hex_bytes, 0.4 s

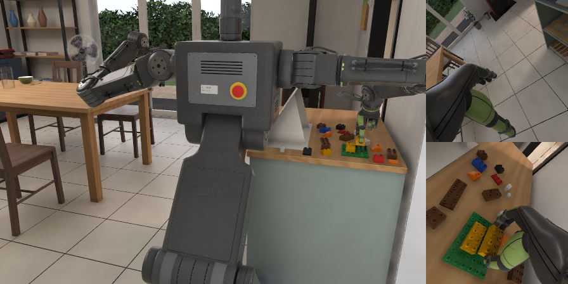R 563 395 1262, 0 100 -1, 34 1 94, 58, tips 15 10 124, 24 83 125, 6 83 125, -10 42 56, -22 42 51. L -252 238 1531, 0 100 0, -32 0 -95, 96, tips 15 12 123, 21 -106 124, 4 -106 125, -13 -107 122, -28 -104 102. Base. Camera 1265, 0 31 95, 100 0 0

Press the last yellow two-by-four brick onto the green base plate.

7E480D8EB7F67CC7F88D8800800800800800800800800800800800800800800800800800800800800800000800800800800800800800800800800800800800800800800800800
